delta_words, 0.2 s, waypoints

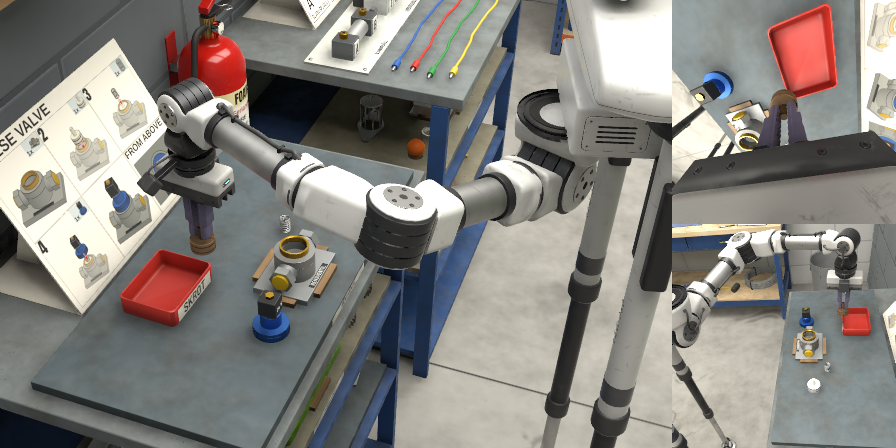R -209 969 1213, 1 100 1, -89 1 46, 11. Base. Camera 1997, 0 62 78, 100 0 0

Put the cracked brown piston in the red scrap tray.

R left 46 down 12 near 12 tipaway 0 close 10
